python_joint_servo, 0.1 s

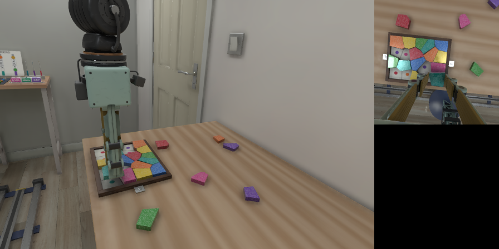R joints -21 36 135 -1 8 24, 534 193 66, 1 0 -100, -3 -100 0, 54. Torso joints 154. Camera 470 -277 356, 47 81 -37, 88 -48 7
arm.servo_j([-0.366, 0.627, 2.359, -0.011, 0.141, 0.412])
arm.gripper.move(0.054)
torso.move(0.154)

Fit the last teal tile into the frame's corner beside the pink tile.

arm.servo_j([-0.364, 0.638, 2.357, 0.008, 0.146, 0.357])
arm.gripper.move(0.051)
